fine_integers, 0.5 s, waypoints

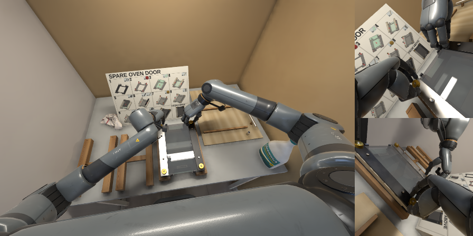R 508 -142 49, 1 0 -100, -22 98 -1, 24, tips 16 27 123, 25 68 125, 6 66 125, -13 40 65. L 508 26 51, -1 -1 -100, -92 38 0, 23, tips 16 -27 123, 25 -67 125, 6 -66 124, -13 -40 67. Base. Camera 121 -10 659, 57 -8 -82, -14 -99 0
50826,-14243,4926,-3455,31155,-68,2366,1647,2686,12346,2543,6796,12461,560,6609,12450,-1314,4027,6534,50841,2554,5095,17369,-26030,108,2304,1631,-2706,12294,2532,-6700,12514,560,-6620,12435,-1311,-4036,6674,0,0,0

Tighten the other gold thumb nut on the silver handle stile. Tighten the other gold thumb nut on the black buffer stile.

50932,-14203,4980,-14437,27903,-7,2355,1633,2658,12351,2503,6691,12521,560,6557,12460,-1314,4026,6634,50936,2492,5081,25690,-18163,-11,2307,1635,-2694,12294,2517,-6731,12487,560,-6591,12435,-1329,-4020,6608,-1,0,3
